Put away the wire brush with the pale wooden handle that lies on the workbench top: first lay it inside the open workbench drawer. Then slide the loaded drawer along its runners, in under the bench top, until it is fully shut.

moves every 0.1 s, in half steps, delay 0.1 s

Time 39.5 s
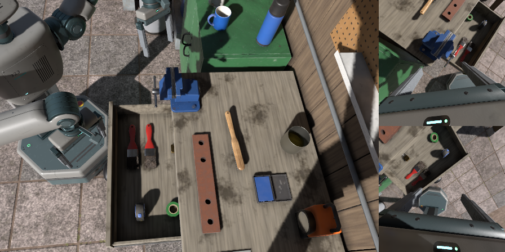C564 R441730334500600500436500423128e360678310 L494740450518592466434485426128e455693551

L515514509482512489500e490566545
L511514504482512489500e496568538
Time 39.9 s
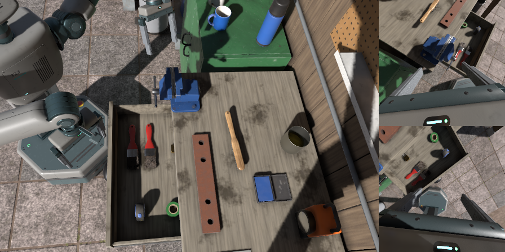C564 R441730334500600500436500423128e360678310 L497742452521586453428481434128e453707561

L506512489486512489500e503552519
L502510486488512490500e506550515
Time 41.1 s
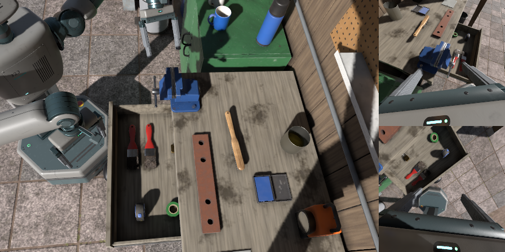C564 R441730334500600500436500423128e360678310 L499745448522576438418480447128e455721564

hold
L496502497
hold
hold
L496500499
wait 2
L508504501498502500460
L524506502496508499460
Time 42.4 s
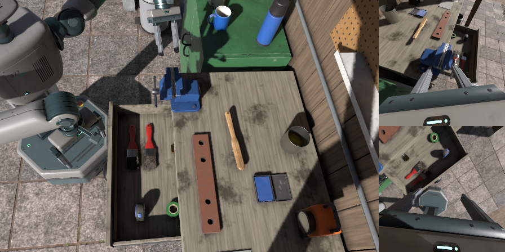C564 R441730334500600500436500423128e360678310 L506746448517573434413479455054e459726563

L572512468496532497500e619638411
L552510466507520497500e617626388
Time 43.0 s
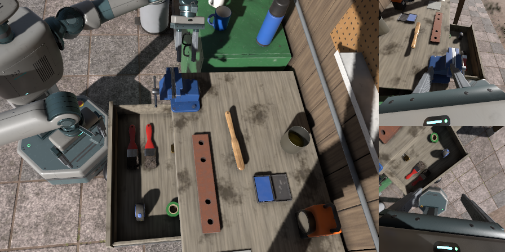C564 R441730334500600500436500423128e360678310 L522749441503574433406480474054e484753541

L516490420546504494500e586470328
L509486410548502494500e570432342
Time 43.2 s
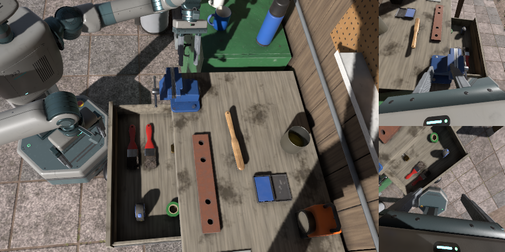C564 R441730334500600500436500423128e360678310 L524748436503581441405484473054e492754527

Re509498508 L502482403548502492500e549404356
L501478399548504492500e533384366
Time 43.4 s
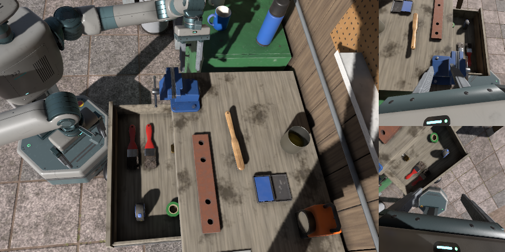C564 R441730334500600500436500423128e360678310 L526748429503588453404489473054e499750513

L501480399548504492500e519374367
L505482399548504494500e505370367
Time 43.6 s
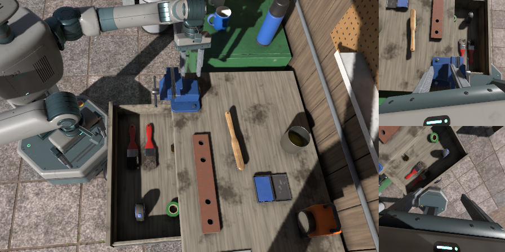C564 R441730334500600500436500423128e360678310 L526746420505594466404495473054e502741501

L508486404548504494500e490370366
L513490411546506494500e479374364
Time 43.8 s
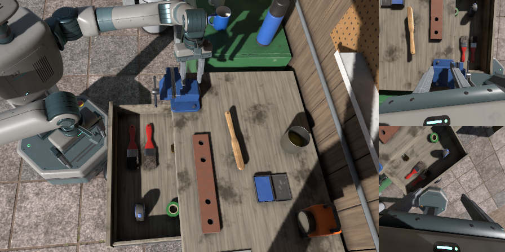C564 R441730334500600500436500423128e360678311 L526744412506598479404500474054e503731490

L520496418546506492500e467384360
L525502425546504492500e458400355
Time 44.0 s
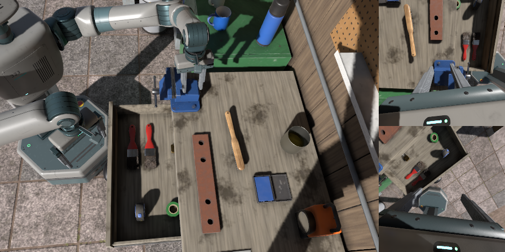C564 R441730334500600500436500423128e360678311 L528743404507600493403505476054e502720478

L532508432546504492500e449416345
L541518436538504490500e446436355
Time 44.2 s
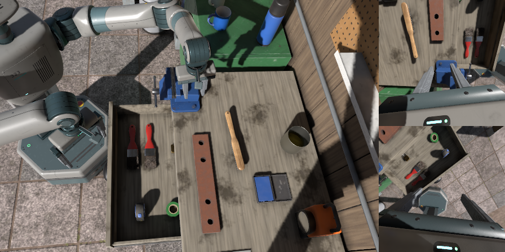C564 R441730334500600500436500423128e360678311 L530743398508599507403510478054e499711466

L559532431515506486500e455458395
L577550428491508482500e478488441
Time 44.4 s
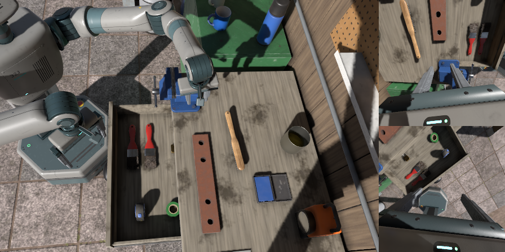C564 R441730334500600500436500423128e360678311 L533744392510598520403514481054e494705453

L597566433473510479500e505520485
L607580443467512480500e521542510
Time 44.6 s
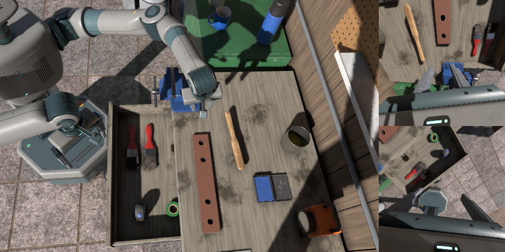C564 R441730334500600500436500423128e360678311 L541748385516597519404520483054e491703445

L611590456465510480500e534562526
L609592468467510482500
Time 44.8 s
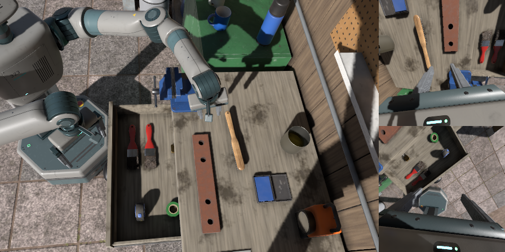C564 R441729334500600500436500423128e360678311 L547752382521597512404523483054e492705446

L601588477470508485500
L588578485474508485500
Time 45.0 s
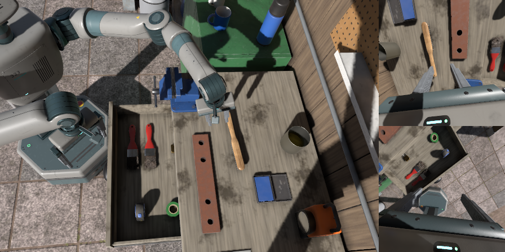C564 R441730334500600500436500423128e360678311 L557759378526596502405526484054e495710448

L567560489480506488500
L542542493485504491500
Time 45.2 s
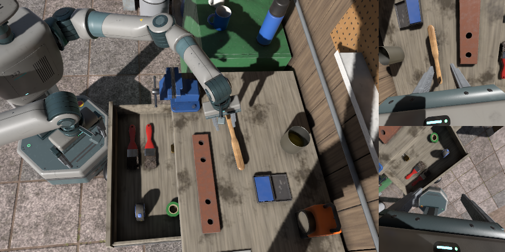C564 R441730334500600500436500423128e360678311 L565766377530595495406529484054e497715450

L521524495
hold
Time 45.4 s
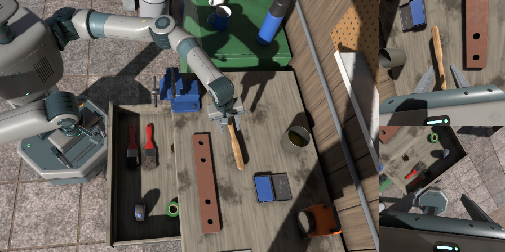C564 R441730334500600500436500423128e360678311 L570770376533594489406531484054e499719452

hold
hold
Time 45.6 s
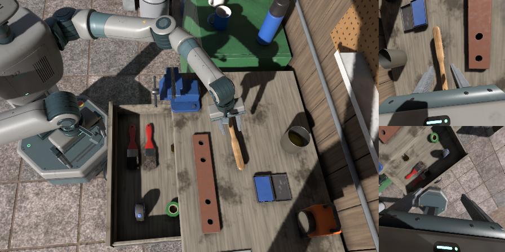C564 R441730334500600500436500423128e360678311 L571771376533594488406531484054e499720452

L500508502
L504518503
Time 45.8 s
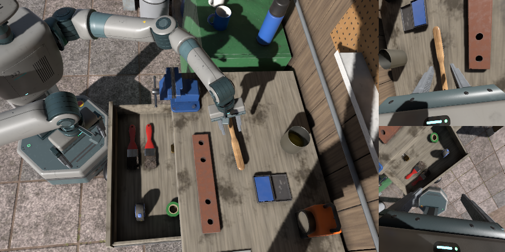C564 R441730334500600500436500423128e360678311 L571771376533594488406531484054e499720452

L510534504
L516550503
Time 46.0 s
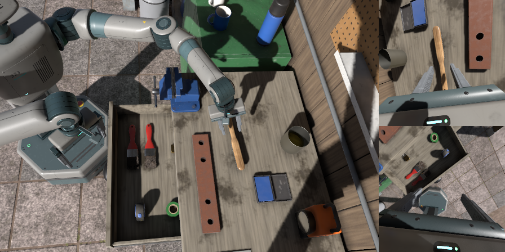C564 R441730334500600500436500423128e360678311 L571772376533594488406531484054e499720452

L520562503
L518564503
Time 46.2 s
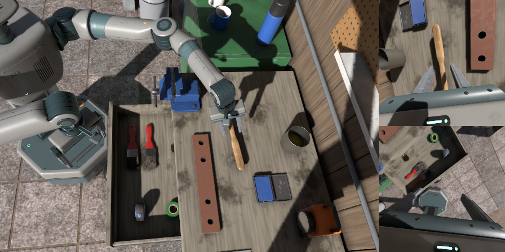C564 R441730334500600500436500423128e360678311 L573777377533594488406531484054e500724452

L514552502
L508538503
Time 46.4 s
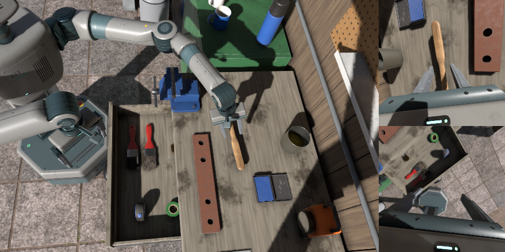C564 R441730334500600500436500423128e360678311 L575781377533594488406531484054e500726451

L504520503
hold
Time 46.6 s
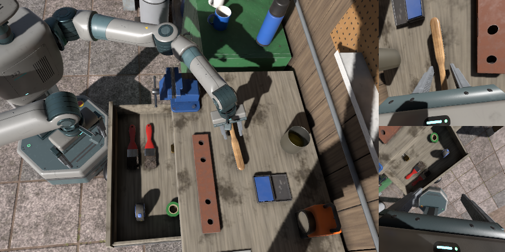C564 R441730334500600500436500423128e360678311 L576785377533594488406531484054e500728451

hold
hold
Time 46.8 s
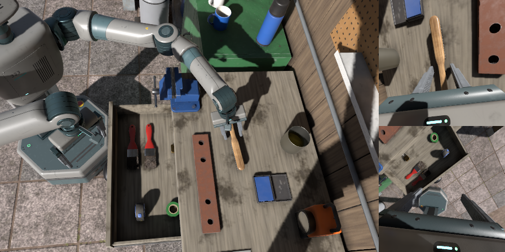C564 R441730334500600500436500423128e360678311 L576786377533594488406531484054e501729451

L498498500500500500460
L498498500500500500460
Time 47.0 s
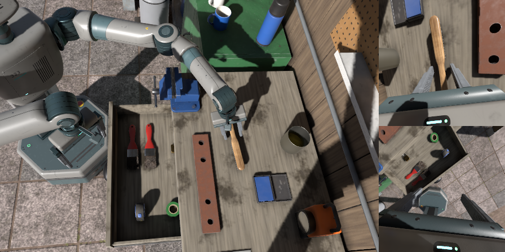C564 R441730334500600500436500423128e360678311 L576786377533594488406531484054e501729451

L496500499500500500460
L496500499500500500490
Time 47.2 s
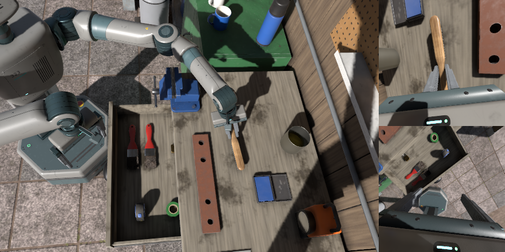C564 R441730334500600500436500423128e360678311 L576786377533594488406531484021e500729451

L496498499500500500490
L494492499500500500490
L492482499
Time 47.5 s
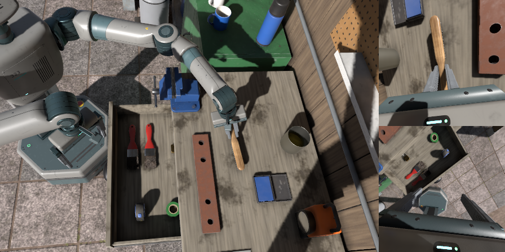C564 R441730334500600500436500423128e360678311 L576786377533594488406531483021e500729451

L484464497e496472499
L480446497
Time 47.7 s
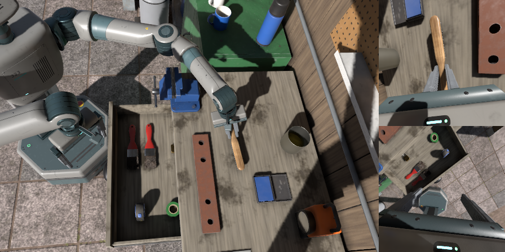C564 R441730334500600500436500423128e360678311 L576786377533594488406531484021e500728451

L476436496
L476432496
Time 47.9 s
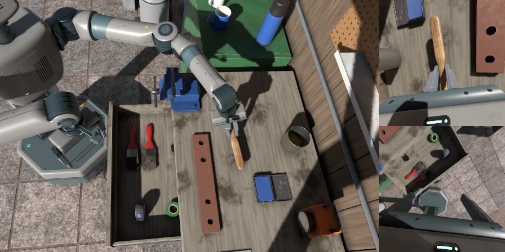C564 R441730334500600500436500423128e360678311 L575782377533594488406531484021e500726451

L480446497
L484462497
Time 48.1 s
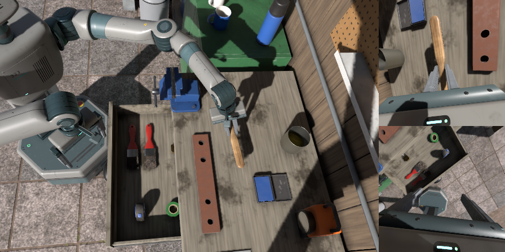C564 R441730334500600500436500423128e360678311 L573776376533594488406531484021e499723452

L490480500
hold
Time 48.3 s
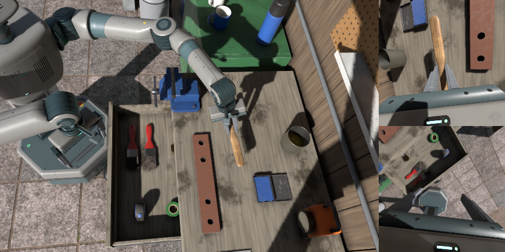C564 R441730334500600500436500423128e360678311 L572772376533594488406531484021e499721452

hold
hold
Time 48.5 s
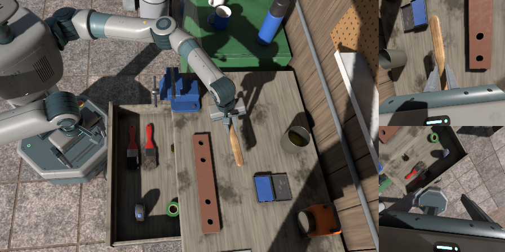C564 R441730334500600500436500423128e360678311 L571771376533594488406531484021e499720452

hold
R494510501500498498500 L487500492
R491520503500496498500 L473500481
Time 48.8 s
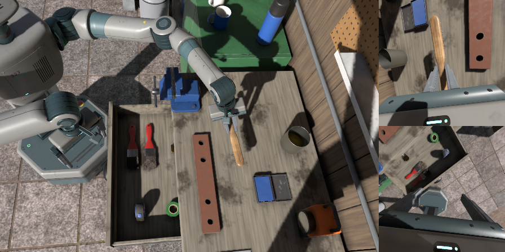C564 R441730334500600500436500423128e360678311 L571771376533594488406531484021e499720452

R489542504498490498500 L446502460
R487560506499486496500 L423502442500502500500e493488485
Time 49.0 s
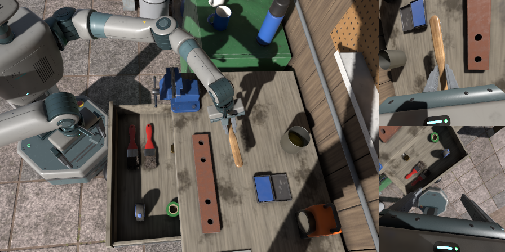C564 R441731335500600500437500422128e360679310 L569771375533594488406531483021e499720452

R484584509499480494500 L403504425500504500500e488482476
R480600509499476494500 L391504416
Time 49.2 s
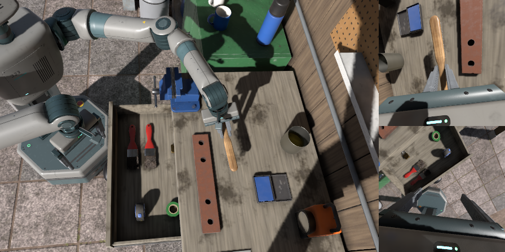C564 R440737335501600499441500419128e359680308 L563772370533594488406531484021e499720451

R478608510499474494500e488538463 L385506411500504500500
R478614512499472494500e492540466 L383506411500504500500
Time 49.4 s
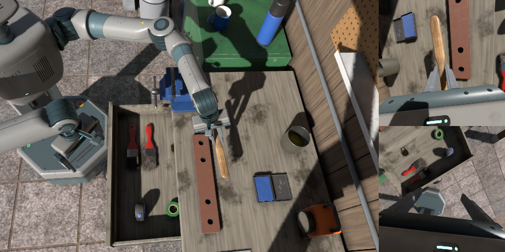C564 R438745336503600499447501415128e357684305 L554772363533594488406531485021e497718449

R479614515497474491500 L383506411500504502500
R479614515497472491500 L383504411498504502500
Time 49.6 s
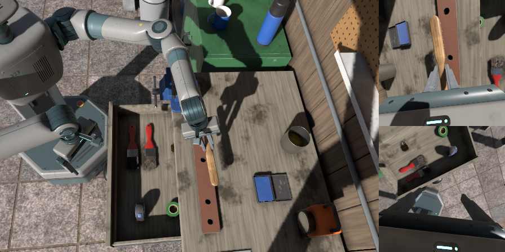C564 R437754337505600499454501411128e356687302 L544773355533594488406531486021e496717445

R480614513497474491500 L381504411498504502500
R480614513499472492500e499550471 L383504411498504500500e467490431
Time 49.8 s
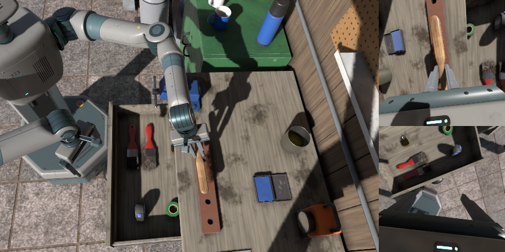C564 R435764338508600498461502408128e356691299 L535773348532594487406531487021e494716440

R480614513499472494500 L383506411500504500500e460488426
R482614513499472492500 L383506411500504500500e456490424
